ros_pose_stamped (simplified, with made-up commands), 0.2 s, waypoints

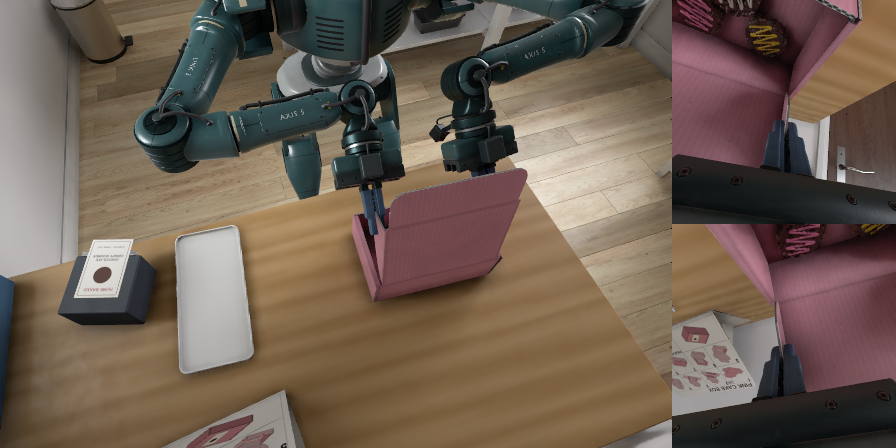R 516 -100 165, 88 -9 -47, 11 99 1, 2. L 527 100 159, 73 6 -68, -9 100 -1, 3. Base. Camera 796 -254 724, -48 14 -87, 29 96 -1
right_pose: {position: {x: 0.5162, y: -0.1002, z: 0.1648}, orientation: {x: 0.048, y: 0.856, z: -0.025, w: 0.514}}
right_gripper: {position: 0.0024}
left_pose: {position: {x: 0.5265, y: 0.1004, z: 0.1594}, orientation: {x: -0.044, y: 0.915, z: 0.015, w: 0.401}}
left_gripper: {position: 0.0027}
base: {forward: 0.0000, left: 0.0000, turn_left: 0.000}

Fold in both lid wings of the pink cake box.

right_pose: {position: {x: 0.5042, y: -0.0966, z: 0.1508}, orientation: {x: 0.033, y: 0.819, z: -0.021, w: 0.572}}
right_gripper: {position: 0.0004}
left_pose: {position: {x: 0.5138, y: 0.0970, z: 0.1470}, orientation: {x: -0.027, y: 0.883, z: 0.008, w: 0.468}}
left_gripper: {position: 0.0001}
base: {forward: 0.0000, left: 0.0001, turn_left: 0.000}
